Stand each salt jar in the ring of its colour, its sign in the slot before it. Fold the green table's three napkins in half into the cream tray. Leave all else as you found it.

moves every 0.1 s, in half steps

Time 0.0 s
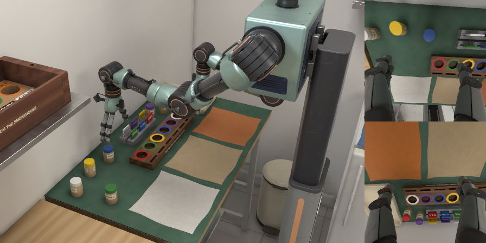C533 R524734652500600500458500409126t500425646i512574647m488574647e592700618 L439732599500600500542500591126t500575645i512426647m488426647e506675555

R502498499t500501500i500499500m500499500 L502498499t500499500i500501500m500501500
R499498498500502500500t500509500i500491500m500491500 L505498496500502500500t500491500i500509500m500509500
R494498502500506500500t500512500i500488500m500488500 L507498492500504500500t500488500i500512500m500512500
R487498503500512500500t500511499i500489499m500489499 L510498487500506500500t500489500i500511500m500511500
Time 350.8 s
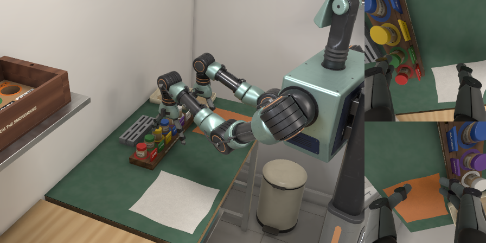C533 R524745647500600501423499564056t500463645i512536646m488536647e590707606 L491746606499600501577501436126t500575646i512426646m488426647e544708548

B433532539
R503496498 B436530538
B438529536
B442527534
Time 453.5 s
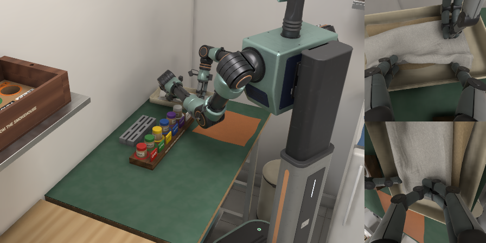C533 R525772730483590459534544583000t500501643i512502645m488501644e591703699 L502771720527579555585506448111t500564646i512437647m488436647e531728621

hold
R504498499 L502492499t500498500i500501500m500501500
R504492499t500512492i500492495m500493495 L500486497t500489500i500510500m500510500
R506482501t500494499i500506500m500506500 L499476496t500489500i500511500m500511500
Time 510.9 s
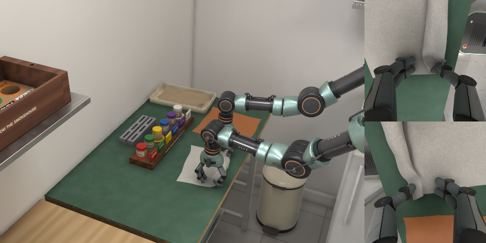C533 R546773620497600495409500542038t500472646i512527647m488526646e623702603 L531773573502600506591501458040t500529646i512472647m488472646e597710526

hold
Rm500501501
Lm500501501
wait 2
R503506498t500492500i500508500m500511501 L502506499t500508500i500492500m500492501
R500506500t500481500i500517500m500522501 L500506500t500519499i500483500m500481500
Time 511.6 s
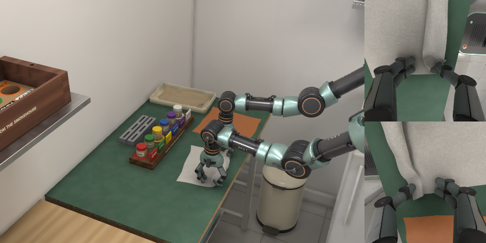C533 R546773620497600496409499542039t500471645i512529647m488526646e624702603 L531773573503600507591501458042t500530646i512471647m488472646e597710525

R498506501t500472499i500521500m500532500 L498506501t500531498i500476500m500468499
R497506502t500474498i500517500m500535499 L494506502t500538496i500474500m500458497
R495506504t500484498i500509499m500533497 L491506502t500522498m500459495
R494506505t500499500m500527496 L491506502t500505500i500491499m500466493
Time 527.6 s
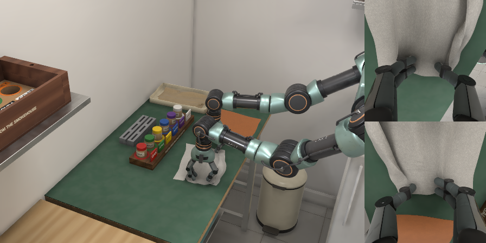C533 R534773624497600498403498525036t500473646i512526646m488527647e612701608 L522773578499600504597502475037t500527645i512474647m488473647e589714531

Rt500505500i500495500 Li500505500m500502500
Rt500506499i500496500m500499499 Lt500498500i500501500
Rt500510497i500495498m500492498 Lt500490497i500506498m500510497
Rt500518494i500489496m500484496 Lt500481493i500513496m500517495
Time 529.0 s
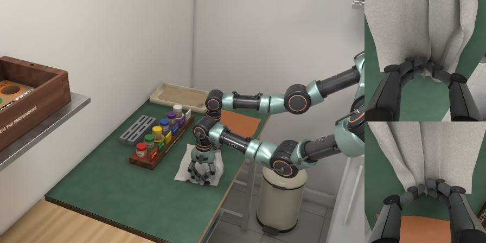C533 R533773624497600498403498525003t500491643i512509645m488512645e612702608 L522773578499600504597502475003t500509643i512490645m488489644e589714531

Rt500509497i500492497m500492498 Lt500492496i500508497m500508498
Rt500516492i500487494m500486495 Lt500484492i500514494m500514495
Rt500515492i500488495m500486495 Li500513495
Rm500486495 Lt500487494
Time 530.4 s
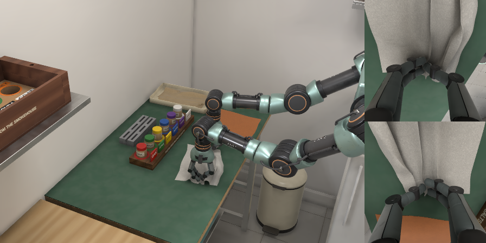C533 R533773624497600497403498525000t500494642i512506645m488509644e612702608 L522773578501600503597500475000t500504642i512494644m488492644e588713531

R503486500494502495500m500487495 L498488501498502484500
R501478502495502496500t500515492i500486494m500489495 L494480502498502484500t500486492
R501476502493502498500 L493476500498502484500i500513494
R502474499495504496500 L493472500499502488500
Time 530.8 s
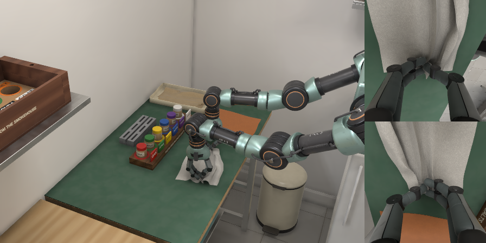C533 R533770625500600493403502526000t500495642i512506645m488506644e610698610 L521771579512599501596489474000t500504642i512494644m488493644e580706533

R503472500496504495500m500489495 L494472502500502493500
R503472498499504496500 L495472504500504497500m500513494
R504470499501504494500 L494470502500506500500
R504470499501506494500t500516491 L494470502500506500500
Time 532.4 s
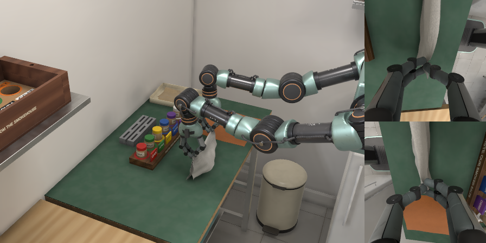C533 R533747625508599491408511538000t500495642i512506645m488505644e606691611 L514747582513599500592488462000t500504642i512494645m488493644e572693536

R503468500500504500500 L498468501502504503500
R503468500500504500500 L498468501502504503500
R504472499500504500500 L498472501500504503500
R503476500500504500500 L498478501
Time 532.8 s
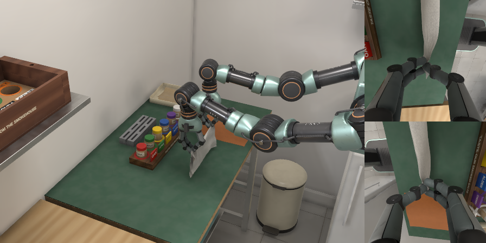C533 R532741625508599490409511541000t500495642i512506645m488505644e606690612 L513742582511599501591490459000t500504642i512494645m488493644e572692536

R503484500 L500484500500502500500
hold
R504496499
L503496498
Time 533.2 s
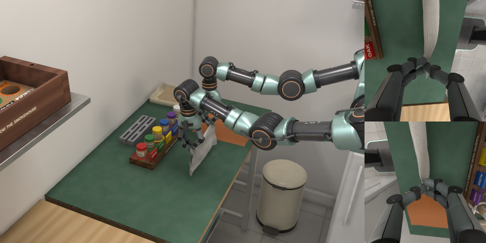C533 R532739626508599490410511542000t500495642i512506645m488505644e605689612 L513740582511599501590490458000t500504642i512494645m488493644e571691537

hold
hold
hold
hold
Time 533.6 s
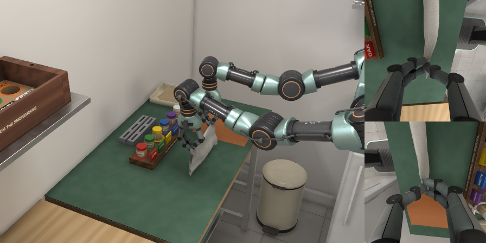C533 R532739625508599490410511542000t500495642i512506645m488505644e605689612 L513740582511599501590490458000t500504642i512494645m488493644e571691537

hold
hold
hold
hold
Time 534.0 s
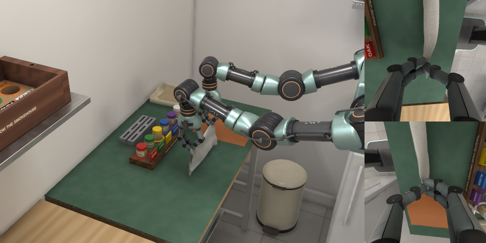C533 R532739625508599490410511542000t500495642i512506645m488505644e605689612 L513740582511599501590490458000t500504642i512494645m488493644e571691537

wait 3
R504494499 L503494498
R504482499e497476502 L503482498e497480500
R504466499e497458502 L503466498e497462500
R503448498e497444502 L504450499e497448500
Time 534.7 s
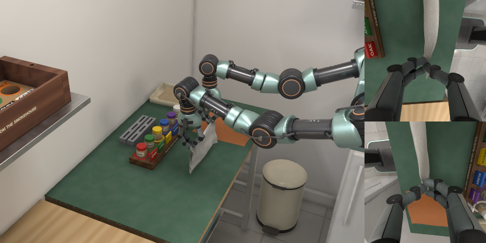C533 R532737626508599490410511542000t500495642i512506645m488505644e605686612 L512737582511599501590490458000t500504642i512494645m488493644e571688536

R506442498e497444502 L506442498e496446501
R504442499e497444502 L504442499e496446501
R504450499e497446502 L502450499e496448501
R503456498e497448502 L503458498e496450501
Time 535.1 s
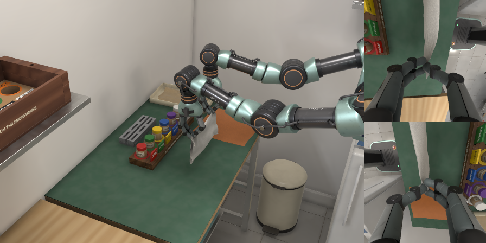C533 R533725625508599490410511542000t500495642i512506645m488505644e605677612 L513725582511599501590490458000t500504642i512494645m488493644e571678537

R503456498e497446502 L502454499e497448500
R504452499e497446502 L503452498e497448500
R504454499e497446502 L503454498e497450500
R504462499e497448502 L505462496e497452500
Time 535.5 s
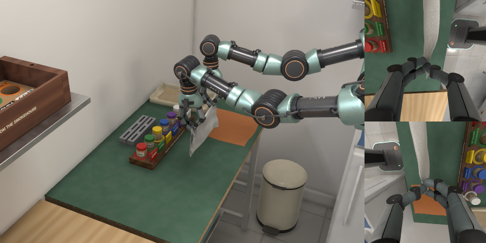C533 R532716625508599490410511542000t500495642i512506645m488505644e605667612 L513716582511599501590490458000t500504642i512494645m488493644e571669537

R504478499e498460504 L503478498e497464500
hold
hold
hold
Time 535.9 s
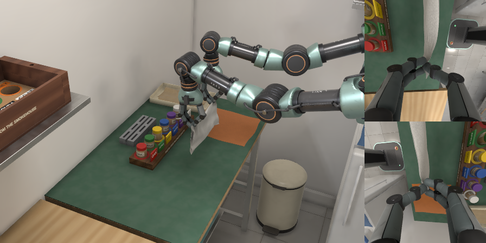C533 R532714625508599490410511542000t500495642i512506645m488505644e605664612 L513714582511599501590490458000t500504642i512494645m488493644e571665536

hold
hold
hold
B505499496
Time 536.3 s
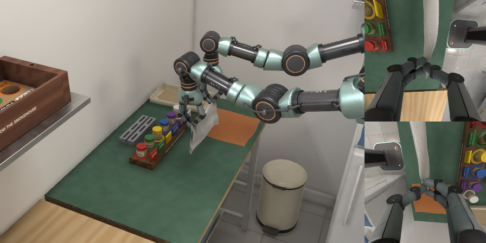C533 R532714626508599490410511542000t500495642i512506645m488505644e605664612 L513714582511599501590490458000t500504642i512494645m488493644e571666536

L504498499 B512498491
B520497485
B527496479
B535494473
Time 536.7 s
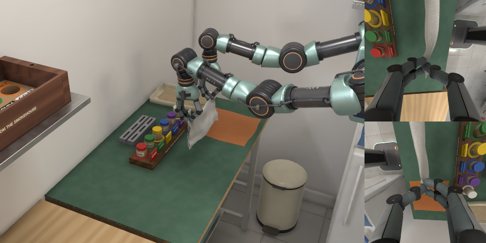C533 R530713634507599490412511546000t500495642i512506645m488505644e602663618 L509714592511599500589490455000t500504642i512494645m488493644e565665544

B541493469
B546492465
B550491461
B555490458
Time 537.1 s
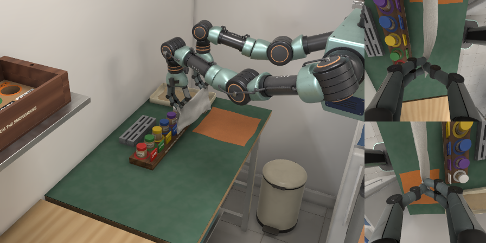C533 R525714658506599489416511554000t500495642i512506645m488505644e596663635 L500714618511599499584490446000t500504642i512494645m488493644e552665565

Rm500489495 B558489456
B559488454
B558488454
B560489454
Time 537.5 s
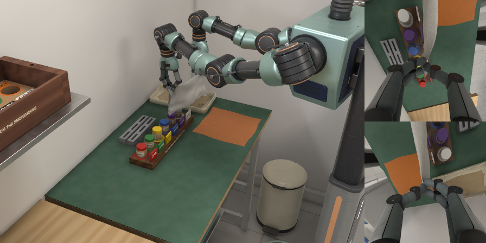C533 R522714691505599489424511564000t500495642i512506645m488505644e589664658 L492714654511599498576490436000t500504642i512495645m488493644e537665595

Li500513494 B558490456
B555490458
B551490460
B547491463
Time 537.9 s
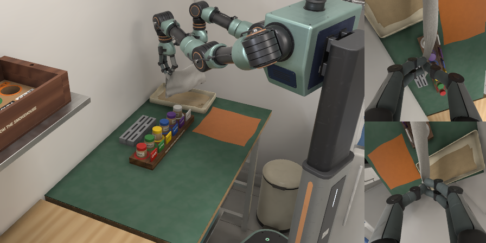C533 R523714718504599488432511572000t500495642i512506645m488505644e586664681 L489714685511599496569490428000t500504642i512495645m488493644e526666624

B542492467
B536494472
B529495477
R502496493502500499500 B522497483
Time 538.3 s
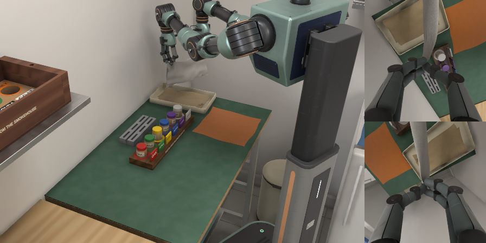C533 R527714743502599487439511578000t500495642i512506645m488505644e586664696 L490714713510599495561490422000t500504642i512495645m488493644e521666645

B515498488
B507499495
hold
hold
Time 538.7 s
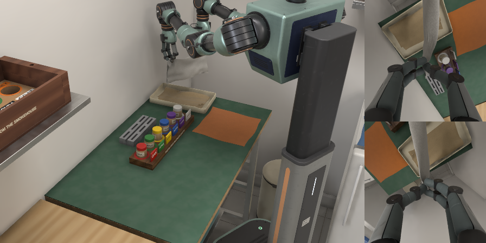C533 R528714748503599488441511580000t500495642i512506645m488505644e586664700 L490714719510599495560490420000t500504642i512495645m488493644e520666650

hold
hold
hold
R503500500
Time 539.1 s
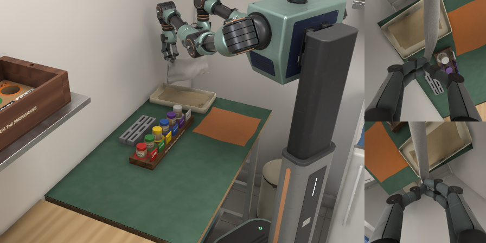C533 R528713747503599488441511580000t500495642i512506645m488505644e585663700 L490714718510599495560490420000t500504642i512495645m488493644e520665650

hold
hold
hold
hold
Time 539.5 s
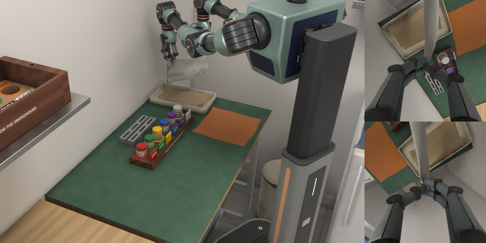C533 R528714747503599488441511580000t500495642i512506645m488505644e586664700 L490714718510599495560490420000t500504642i512495645m488493644e520666650

hold
hold
hold
hold
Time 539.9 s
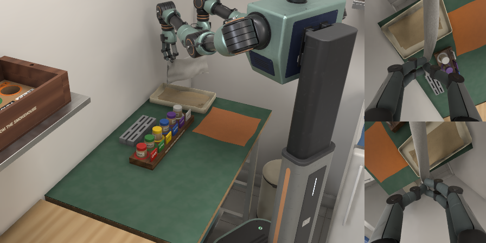C533 R528714747503599488441511580000t500495642i512506645m488505644e586663700 L490714719510599495560490420000t500504642i512495645m488493644e520665650

hold
hold
hold
R505498496500502500500 L500498500501502502500
R506498495500506500500 L500498503501506502500
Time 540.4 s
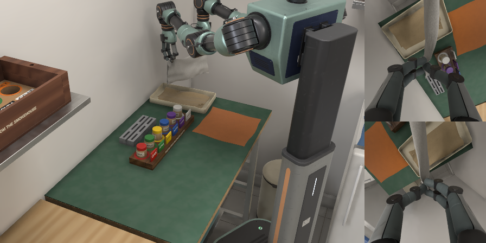C533 R528714747503599488441511580000t500495642i512506645m488505644e586664700 L490714719510599495559490420000t500504642i512495645m488493644e520665650

R509498496499510498500 L498498507504510502500
R509498496499512498500 L497498510505512504500
R511500494498516497500 L497498515506516505500
R512500493498518497500 L496498518506520505500
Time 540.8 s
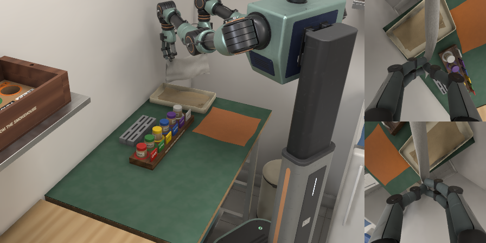C533 R529714746503599486450513585000t500495642i512506645m488505644e586665700 L489714722507600498551495414000t500504642i512495645m488493644e520663651

R512500493498518497500 L496500518509520506500
R511498494499518498500 L496498518509520506500
R510500493498520497500m500489495 L497500520509520506500
R508500491498520497500 L496498521510520503500
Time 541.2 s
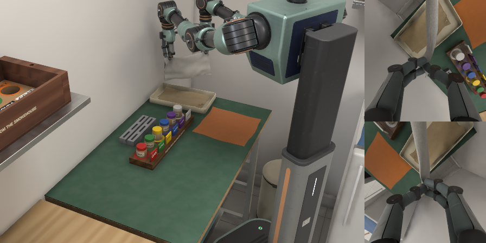C533 R531714746503599485460515591000t500495642i512506645m488505644e587667700 L488714726504600502540501408000t500504642i512495645m488493644e520660652

R508500491498520497500 L497500520510520503500
R508500491498518497500 L496498518512518503500
R508498491499518496500 L499498518512518503500
R508498491498518494500 L499498518511518504500
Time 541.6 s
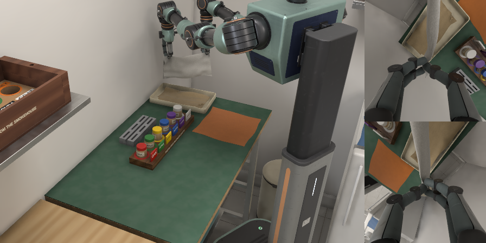C533 R532715744504598483475518595000t500495642i512506645m488504644e588668700 L487715732503599510526509404000t500504642i512495645m488493644e519658653

R507500492496518495500 L499498518511518504500
R507500492495518494500 L501500517512518503500
R507500492494516492500 L501500514512518503500
R504498492494516492500 L501500514512518506500
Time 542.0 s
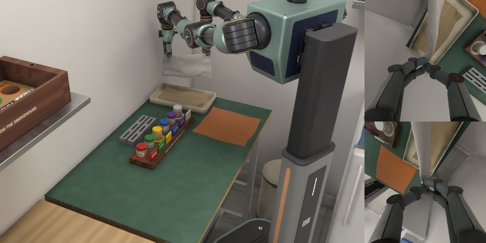C533 R533715743506597478488522597000t500495642i512506645m488504644e588667700 L486715737502598518513518402000t500504642i512495644m488493644e519657653

R504498492494518495500 L502500516512518506500
R506500491494518495500 L503498518514518505500
R506500491494518495500 L503498518514518505500
R504500492496516495500 L502500516514516505500
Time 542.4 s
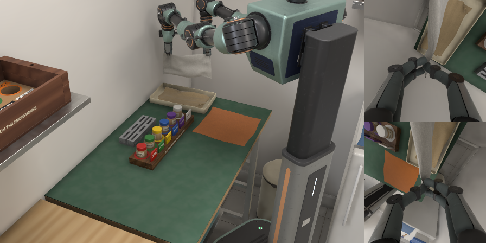C533 R533716742507596473499527596000t500495642i512506645m488504644e587664702 L486716741502597526501526403000t500505642i512495644m488493644e519658653

R504500492495516496500 L502500516514516505500
R503500490495518496500 L503498518514516505500
R503498490495518496500 L503498518513518507500
R503498490496518498500 L505498516513518507500
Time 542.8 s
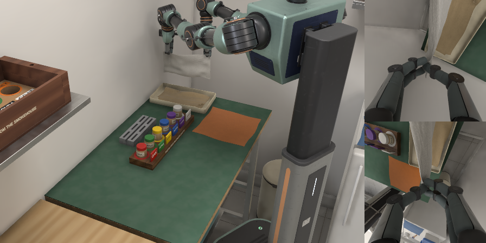C533 R533716741506595469512530595000t500495642i512506645m488504644e588663703 L486716746502594534489534407000t500505642i512495644m488493644e519659653

R501500492498518497500 L508500517515516506500
R501500492499518496500 L508500517515514506500
R500498490499518496500 L508500517515514506500
R500500490499516496500 L506498518515516506500
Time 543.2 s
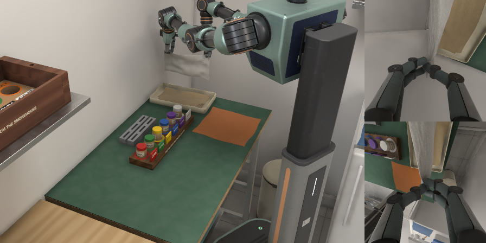C533 R533716740504594467526531591000t500496642i512506645m488504644e588664703 L487716751502590544476543413000t500505642i512496644m488494644e520661652

R500500490499516496500 L507500515514514505500t500485492
R501498492499514496500 L506498511511512504500
R501498492499510498500 L505498506508508504500
R502498493499506498500 L505498504507506502500
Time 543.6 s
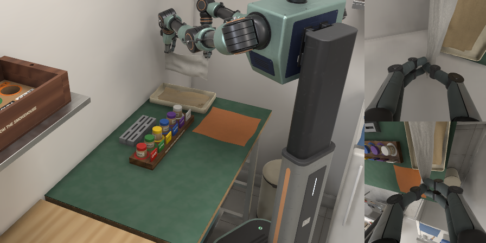C533 R532717739503594466535531589000t500496642i512506645m488504644e588664703 L488717754503586550468548419000t500504642i512495645m488493644e520661652

L504498499i500513494
R502498496
hold
Lm500513494
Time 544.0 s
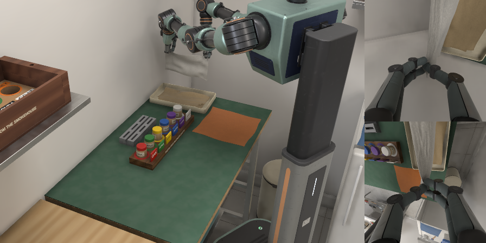C533 R532717739504594466535531588000t500496642i512506645m488504644e588664703 L488717755504586551467549419000t500504642i512496645m488493644e520661652

hold
hold
R505496496 L504496492
hold
hold
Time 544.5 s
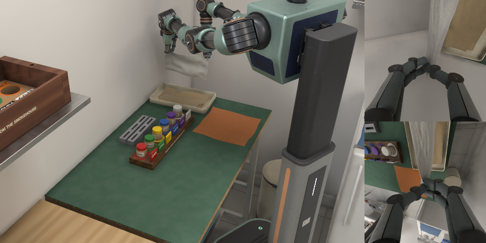C533 R532717739504594466535531588000t500496642i512506645m488504644e588664703 L488717754504586551467549419000t500504642i512496645m488493644e520662652

L505496494
hold
hold
hold
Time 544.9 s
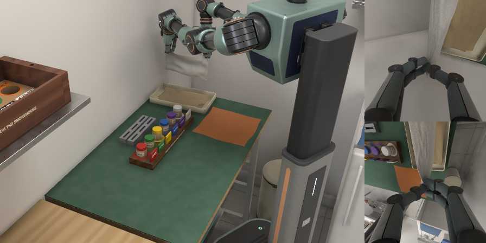C533 R532717739504594466535531588000t500496642i512506645m488504644e588664703 L488717754504586551467549419000t500504642i512496645m488493644e520663652

R504502495 L502502496
R504514495e500514503 L502512496e497508502
R504530495e500530503 L501528494e497528502
R503546498e500540503 L502546493e498542501
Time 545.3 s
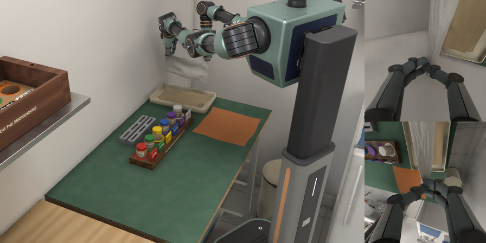C533 R532721738504594466535531588000t500496642i512506645m488504644e588668703 L488721754504586551467549419000t500504642i512496645m488493644e520666652

R502552499e500540503 L502552496e497538502
R503558498e500542503 L502558496e497538502
R503550498e500540503 L502548496e497536502
R505546496e500540503 L504544495e497540502
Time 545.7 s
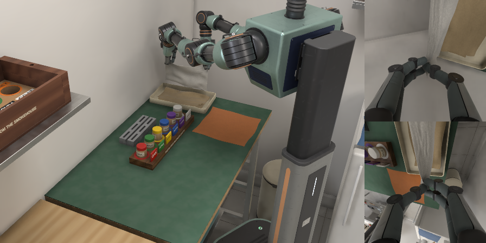C533 R532733739504594466535531588000t500496642i512506645m488504644e588678703 L488733754504586551467549419000t500504642i512496645m488493644e520675652

R502544496e500542503 L504542495e497540502
R502540496e500540503 L504540495e498540501
R502532496e497538502 L502532496e498542501
R503514498 L502516496
